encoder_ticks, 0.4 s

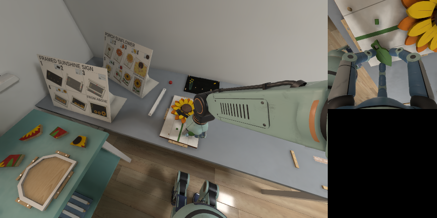R joints -29 1 127 -9 40 81, 302 168 53, 2 1 -100, 70 -72 0, 36, tips 0 -25 146, 23 13 147, -23 13 146. Torso joints 117. Base. Camera 58 233 574, 53 18 -83, 32 -95 0
1718,2062,3495,1946,2502,2971,36,0,-25,146,23,13,147,-23,13,146,117,0,0,2048

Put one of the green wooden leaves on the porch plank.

1714,2070,3489,1946,2506,2992,21,0,-21,145,15,9,143,-17,12,145,117,0,0,2048
